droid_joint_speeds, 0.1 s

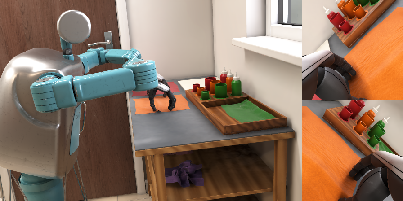R joints 117 -4 -93 98 57 -94 101, 531 102 15, 0 0 -100, 100 0 0, 52, tips 15 14 124, 21 80 125, 4 82 126. L joints 113 80 -89 134 60 -70 59, 529 311 15, 0 0 -100, -100 0 0, 54, tips 15 -13 124, 21 -82 126, 4 -82 126. Torso joints 70. Base. Camera 428 -1248 442, 4 96 -28, 99 -7 -9

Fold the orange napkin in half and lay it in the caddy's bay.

[-0.02, -0.02, -0.01, 0.06, -0.01, -0.03, 0.06, 0.47, 0.001, -0.013, 0.000, 0.000, 0.000, 0.000, 0.000, 0.000, 0.000, 0.00, 0.03, 0.01, 0.04, 0.00, -0.01, 0.01, 0.44, 0.000, 0.000, 0.000, 0.000, 0.000, 0.000, 0.000, 0.000, 0.000, 0.000, 0.000, 0.000, 0.00]
